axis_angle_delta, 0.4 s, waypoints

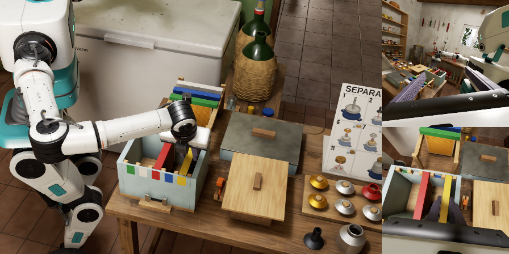R 460 -406 932, 18 38 -91, 91 -42 0, 26. L 360 232 1215, -5 -100 -7, -92 1 40, 128. Base. Camera 278 -1282 1822, 15 74 -66, 98 -17 3

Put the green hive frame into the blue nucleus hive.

right position: 0.3 1.6 3.9; rotation: 0.01 -0.06 -1.00 1.6
left position: 0.0 0.0 0.0
base: 0.0 0.0 0.0
